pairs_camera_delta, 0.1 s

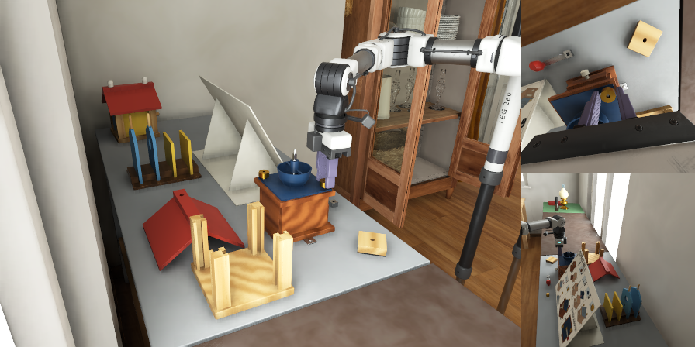R 147 12 911, 0 90 43, 34 40 -85, 29. Base. Camera 1288, 0 -91 -42

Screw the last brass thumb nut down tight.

position x=+0 y=+0 z=+0 grip=-29 | base forward=+0 left=+0 turn_left=+0.0
